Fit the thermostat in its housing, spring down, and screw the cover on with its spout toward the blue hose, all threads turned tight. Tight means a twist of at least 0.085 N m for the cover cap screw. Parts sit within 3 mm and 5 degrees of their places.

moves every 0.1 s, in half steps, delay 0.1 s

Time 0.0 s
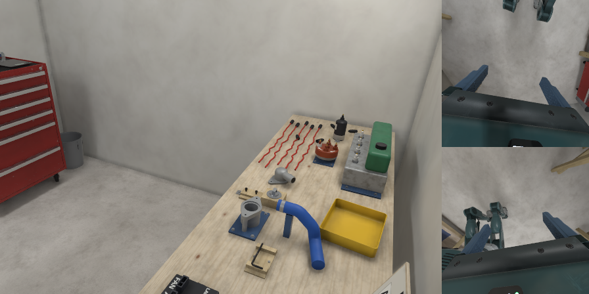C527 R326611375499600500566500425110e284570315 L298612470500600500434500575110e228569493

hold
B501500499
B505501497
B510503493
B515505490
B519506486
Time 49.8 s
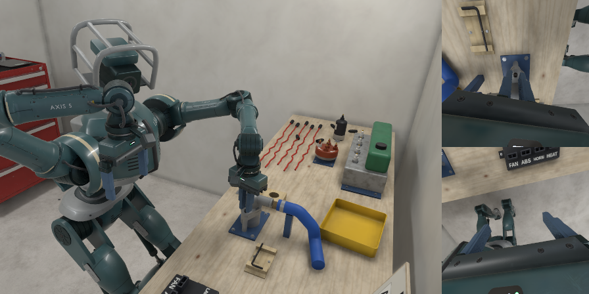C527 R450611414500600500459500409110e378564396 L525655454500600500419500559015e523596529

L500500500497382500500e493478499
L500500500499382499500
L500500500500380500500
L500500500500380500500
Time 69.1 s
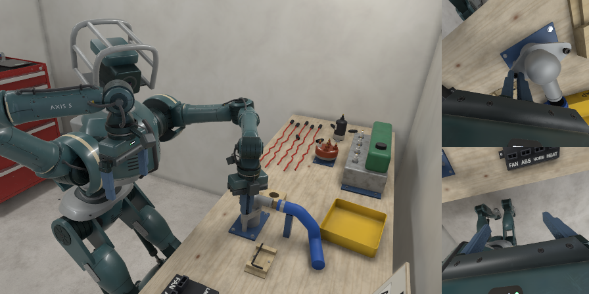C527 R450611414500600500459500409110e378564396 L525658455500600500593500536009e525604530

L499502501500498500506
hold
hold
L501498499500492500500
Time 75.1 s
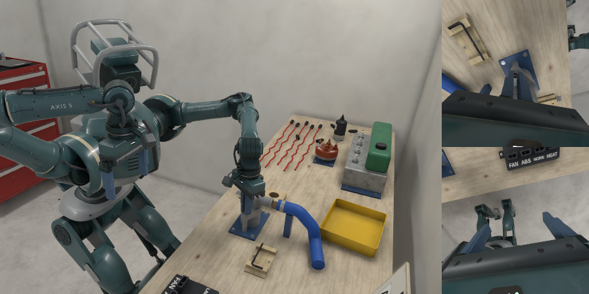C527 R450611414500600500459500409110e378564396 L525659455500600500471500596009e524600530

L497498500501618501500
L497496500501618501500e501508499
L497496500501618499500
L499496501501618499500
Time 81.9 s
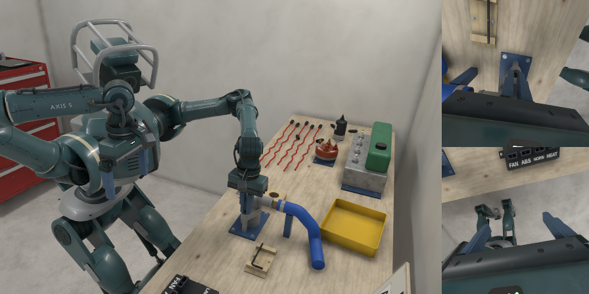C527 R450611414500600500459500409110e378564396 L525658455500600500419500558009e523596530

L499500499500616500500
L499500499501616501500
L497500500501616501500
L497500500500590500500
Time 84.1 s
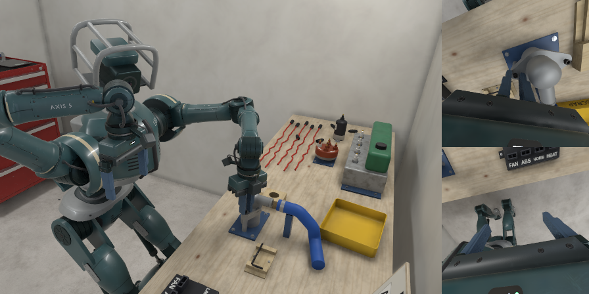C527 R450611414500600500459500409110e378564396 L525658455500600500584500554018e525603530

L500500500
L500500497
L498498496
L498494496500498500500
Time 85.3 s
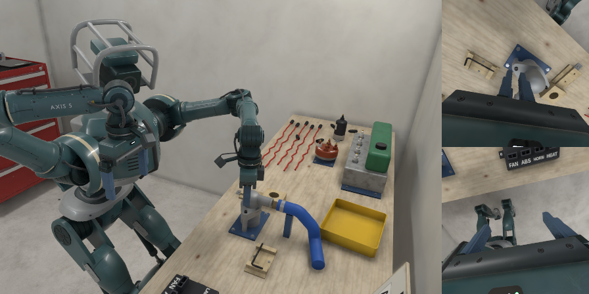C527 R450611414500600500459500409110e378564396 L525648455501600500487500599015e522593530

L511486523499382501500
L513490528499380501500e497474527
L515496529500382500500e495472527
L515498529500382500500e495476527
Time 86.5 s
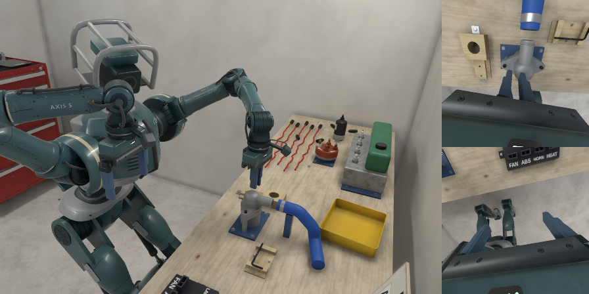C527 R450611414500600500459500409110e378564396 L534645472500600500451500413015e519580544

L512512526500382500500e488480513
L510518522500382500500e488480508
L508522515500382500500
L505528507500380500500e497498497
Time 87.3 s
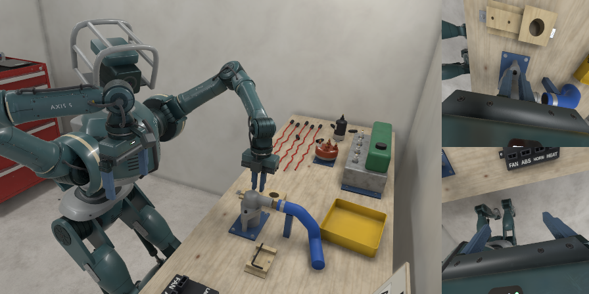C527 R450611414500600500459500409110e378564396 L537654478500600501592500462015e516575546

L498516496500490500500
L499512499
L500508500
hold
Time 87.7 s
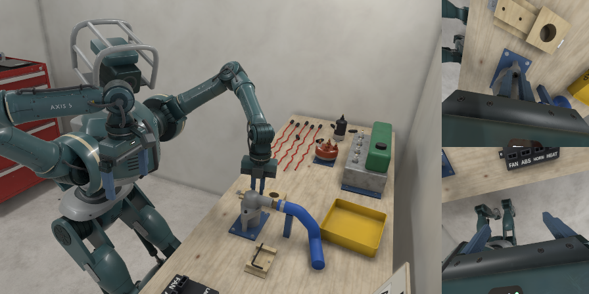C527 R450611414500600500459500409110e378564396 L536657477500600500597500477015e516575544

hold
hold
L500500500500500500485
hold
hold
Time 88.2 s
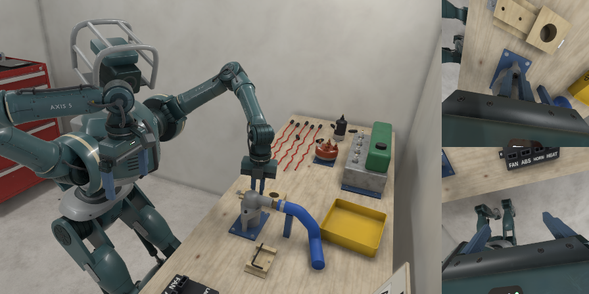C527 R450611414500600500459500409110e378564396 L536658477500600500597500477010e516575544

hold
L500500500500526500500
L500500500500570500500
L500500500500604500500
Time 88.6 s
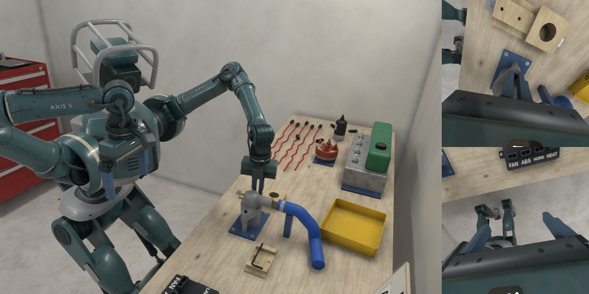C527 R450611414500600500459500409110e378564396 L536658477500600500595500470009e517576544

L500500500500614500500
L500500500500616500500
L500500500500616500500
L500500500501618501500
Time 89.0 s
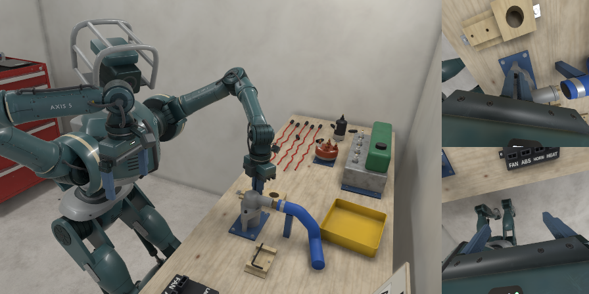C527 R450611414500600500459500409110e378564396 L536658477500600500545500411009e520582547

L500500500503618500500e509520505
L500500500501616499500
L500500500500618500500
L500500500500616500500
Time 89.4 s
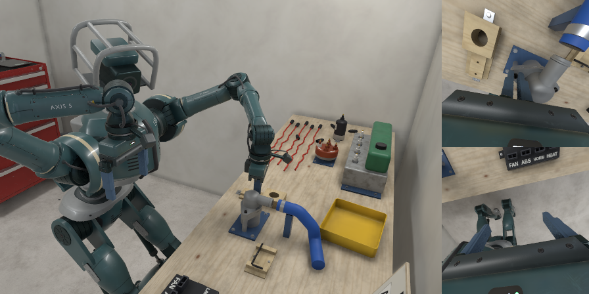C527 R450611414500600500459500409110e378564396 L536658477500600500462500408009e522586549

L500500500500618500500
L500500500500618500500e506514502
L500500500500618500500
L500500500501618499500
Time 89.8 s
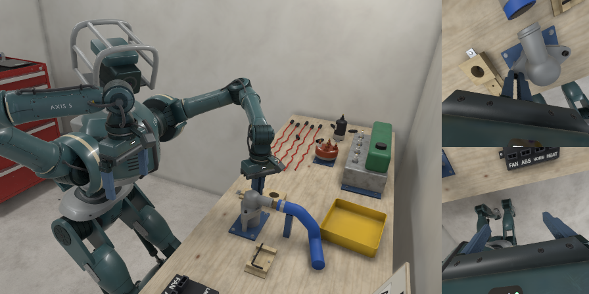C527 R450611414500600500459500409110e378564396 L536658477500600500405500468009e524591551

L500500500503616500500
L500500500503618500500
L500500500500616500500
L500500500500618500500e503510503
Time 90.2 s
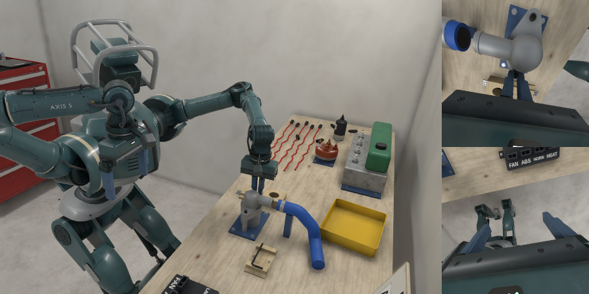C527 R450611414500600500459500409110e378564396 L536658477500600501414500551009e526595551

L500500500500618500500
L500500500501616501500
L500502500501616501500
L500502500500616500500
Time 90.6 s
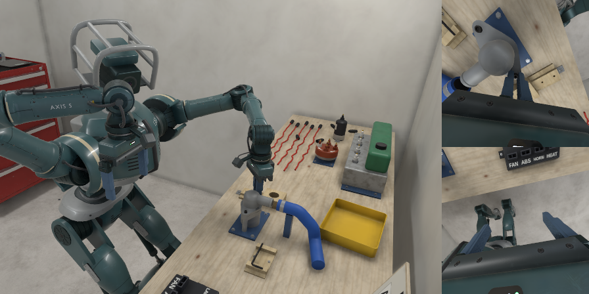C527 R450611414500600500459500409110e378564396 L536658477500600500483500599009e527598552

L500502500500616500500e501508501
L500502500501616499500
L499502501501616499500
L500502503501592499500
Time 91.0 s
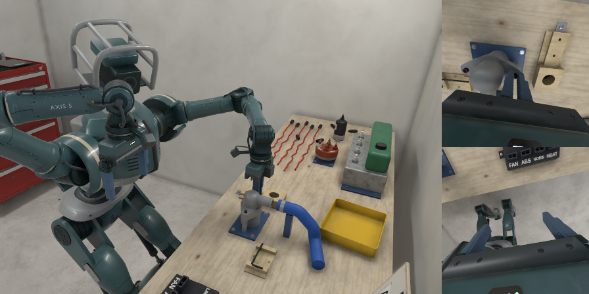C527 R450611414500600500459500409110e378564396 L536658477500600500571500571009e527601552

L500502503501546501500
hold
hold
hold
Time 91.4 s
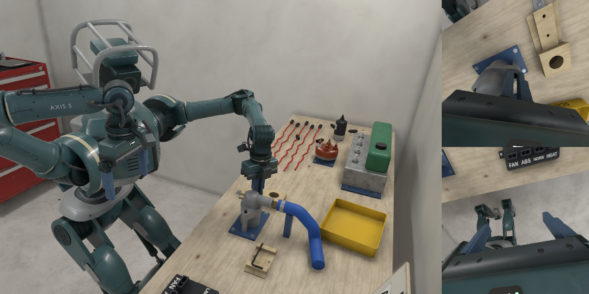C527 R450611414500600500459500409110e378564396 L536658477500600500589500545009e527602552

L501502501501498499510
L500502503501498499506
hold
hold
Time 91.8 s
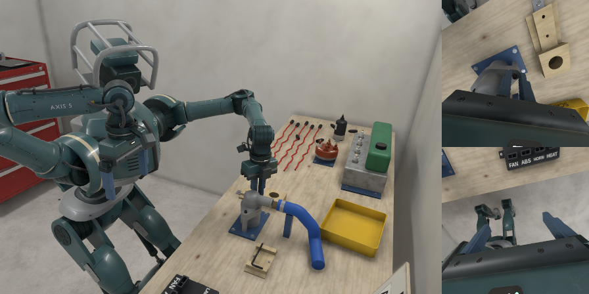C527 R450611414500600500459500409110e378564396 L536658478500600500589500546015e527602552

L500494500500474500500
L501488501499428501500
L503486503499394501500e496480502
L502490504500382500500e496480502
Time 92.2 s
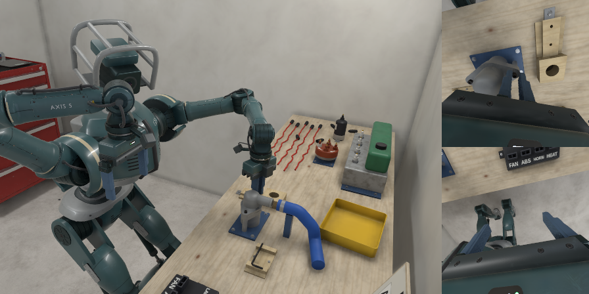C527 R450611414500600500459500409110e378564396 L536656478500600500560500580015e527600552

L500496503500382500500e496482499
L500500500500382500500
L500500500500384500500
L500498500499382499500
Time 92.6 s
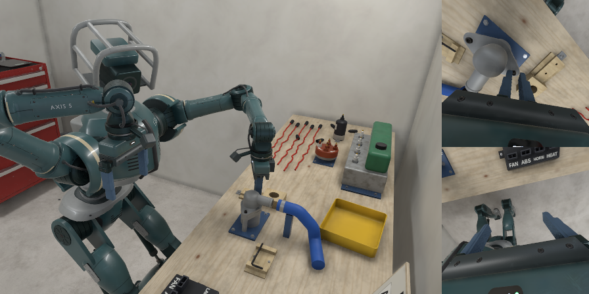C527 R450611414500600500459500409110e378564396 L537656478500600500490500599015e526597552

L500500500499380499500e494482500
L500500500499382501500
L500500500499382501500
L500500500500382500500e494480498
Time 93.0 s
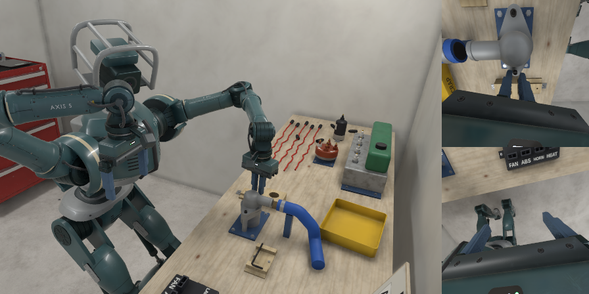C527 R450611414500600500459500409110e378564396 L537656478500600500418500557015e525594552

L500500500500382500500
L501500499499382499500
L500500500499380499500e493480496
L500500500500382500500
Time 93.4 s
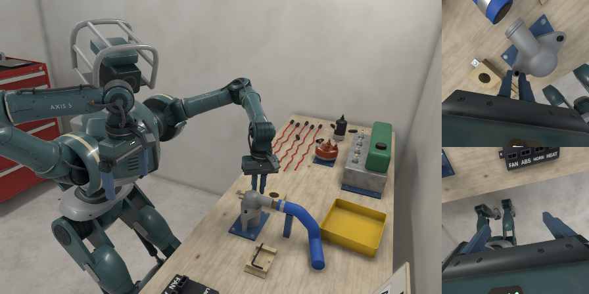C527 R450611414500600500459500409110e378564396 L537656478500600500407500463015e524590551

L499500499500384500500
L500500500499382501500e490476494
L500500500497382500500
L500498500499382499500
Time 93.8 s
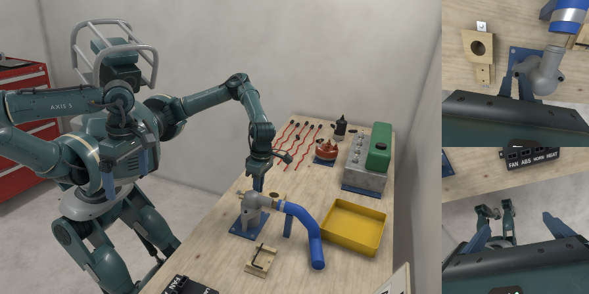C527 R450611414500600500459500409110e378564396 L537656478500600500458500409015e523586550

L499502499500384500500
L500506497500380500500e486476485
L500506497500382500500
L498506496500384500500
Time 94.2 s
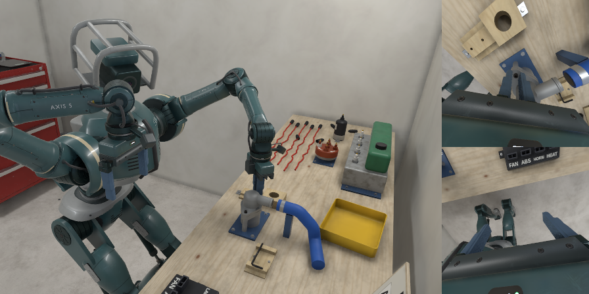C527 R450611414500600500459500409110e378564396 L537657478500600500542500409015e520581548

L497508497499384501500
L499506499499382501500e482472481
L500504500500408500500
L500500500500454500500
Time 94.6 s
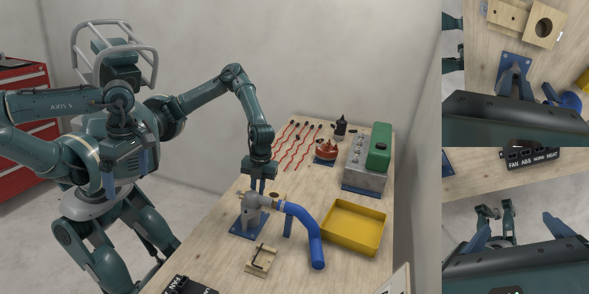C527 R450611414500600500459500409110e378564396 L536658477500600500596500471015e517576545

L500500500500488500500
L500500500
hold
L500500500500502500485
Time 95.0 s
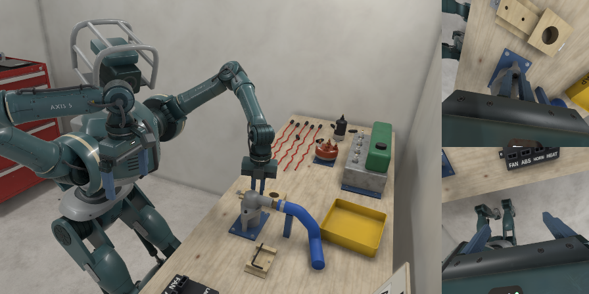C527 R450611414500600500459500409110e378564396 L536658477500600500598500482015e516575543

hold
L500500500500500500500
hold
L500500500500526500500
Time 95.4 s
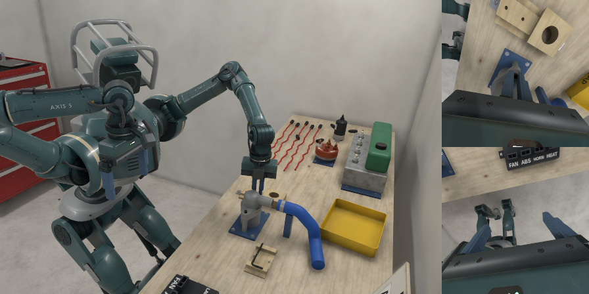C527 R450611414500600500459500409110e378564396 L536658477500600500598500482009e516575543

L500500500500572500500
L500500500500604500500
L500500500500614500500
L500500500500618500500
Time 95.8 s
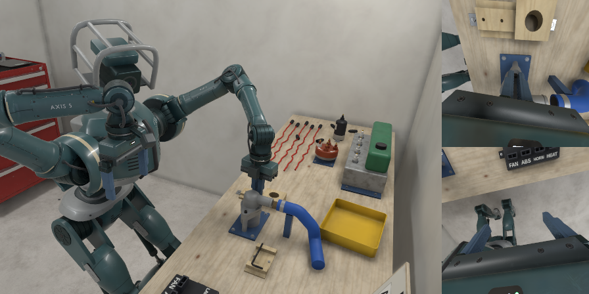C527 R450611414500600500459500409110e378564396 L536658477500600500575500434009e518578545

L500502500500618500500
L500502500501618499500
L500502500501618499500
L500502500500618500500e509520505
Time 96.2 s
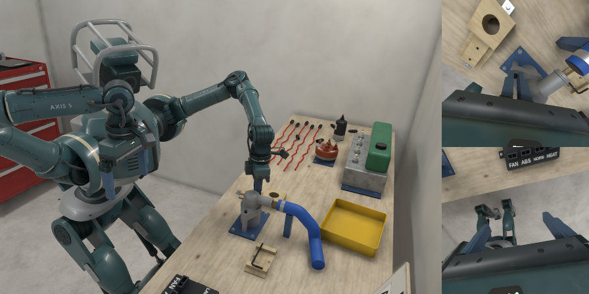C527 R450611414500600500459500409110e378564396 L536658477500600500498500400009e521584548

L500502500501618501500
L500502500501618499500
L500502500500618500500
L500502500500618500500
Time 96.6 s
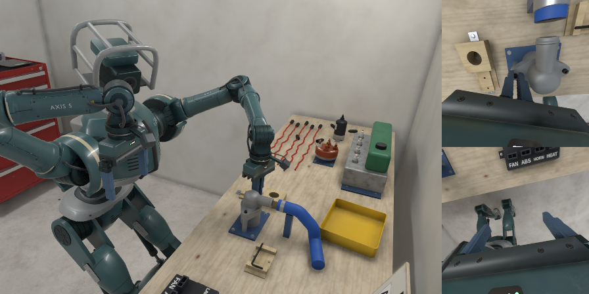C527 R450611414500600500459500409110e378564396 L536658477500600500422500437009e523588550

L500502500500618500500e506514502
L500502500501618501500
L500502500503618500500
L500502500501618499500
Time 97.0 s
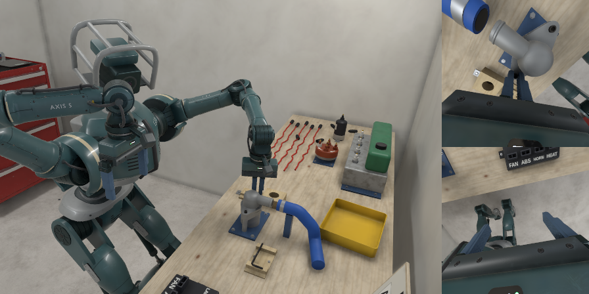C527 R450611414500600500459500409110e378564396 L536658477500600500402500519009e525592551

L500502500500616500500
L500502500500618500500
L500502500500618500500e504514501
L500502500501618501500
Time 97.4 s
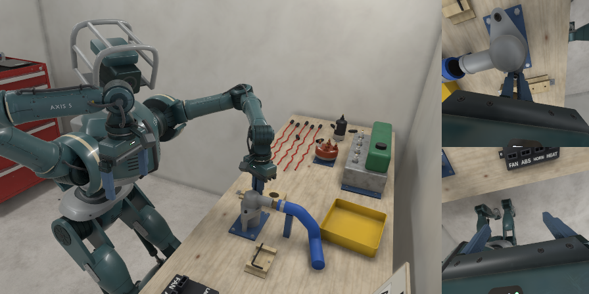C527 R450611414500600500459500409110e378564396 L536658477500600500450500587009e526597551

L500502500503618500500
L500502500501618499500
L500502500500616500500e503510500
L500502500501618501500
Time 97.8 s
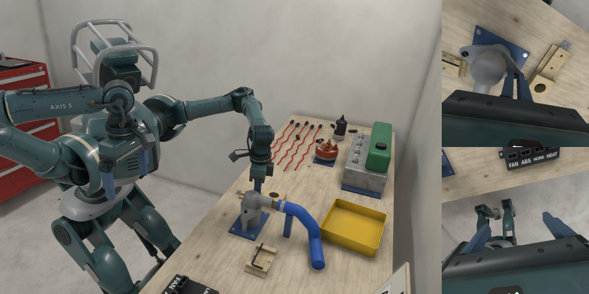C527 R450611414500600500459500409110e378564396 L536658477500600500544500590009e527600552

L500502500503616500500
L501502501500592500500
L501502501500546500500
hold
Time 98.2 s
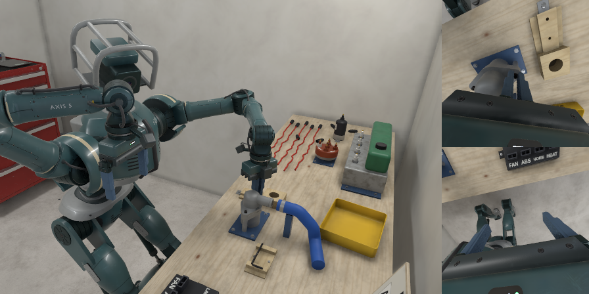C527 R450611414500600500459500409110e378564396 L536658477500600500587500549009e528602552

hold
hold
L501502501500498500510
L501502501500500500506
hold
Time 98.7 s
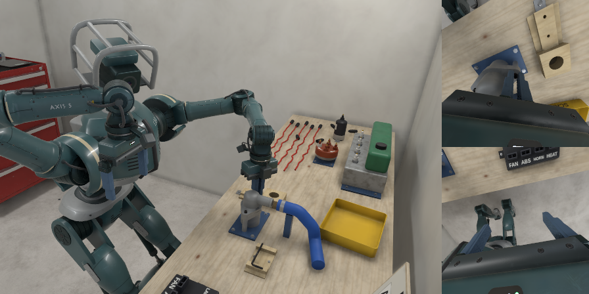C527 R450611414500600500459500409110e378564396 L536658477500600500588500547009e528602552

hold
L499496501500474500500
L500490503500428500500e496482502
L502486504500394500500e494476500
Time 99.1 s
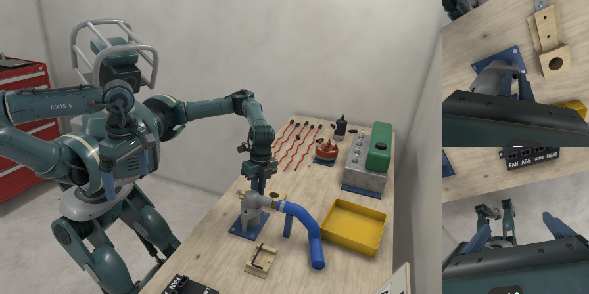C527 R450611414500600500459500409110e378564396 L536658478500600500581500558015e527601552

L501488501500382500500e494478500
L501494501500382500500
L501498501500384500500
L500500500500382500500
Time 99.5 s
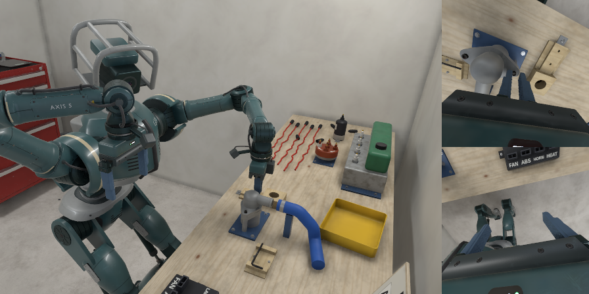C527 R450611414500600500459500409110e378564396 L537656478500600500510500599015e526598552

L500500500499380499500e496484499
L500500500499382499500
L500500500497384500500
L500500500499382501500e494482498
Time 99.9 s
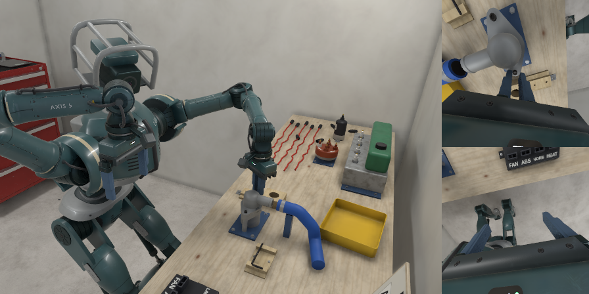C527 R450611414500600500459500409110e378564396 L537656478501600500439500579015e526595552

L500500500499382501500
L499500499500382500500
L500500500500382500500e493480496
L500500500500382500500
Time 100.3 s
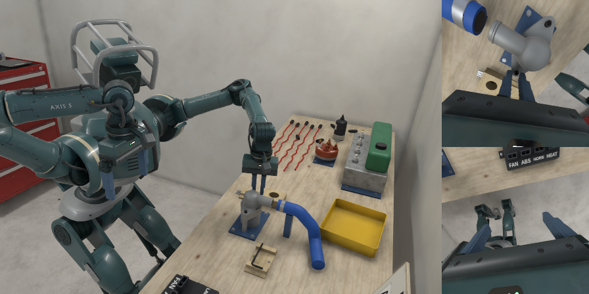C527 R450611414500600500459500409110e378564396 L537656478500600500400500505015e525592551

L500498500499382499500
L500500500499382499500e491478495
L500500500500382500500
L500500500499384501500
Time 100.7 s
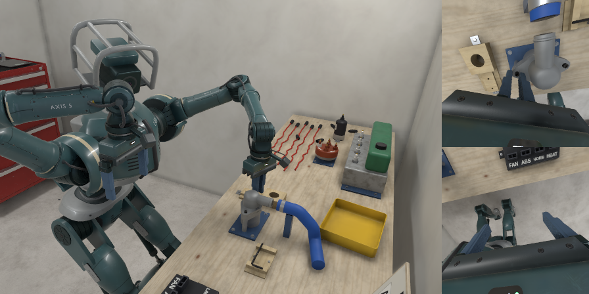C527 R450611414500600500459500409110e378564396 L537656478500600500431500427015e523587551

L500500500499384501500e488476492
L499502499500382500500
L498504496500382500500
L498508496500382500500
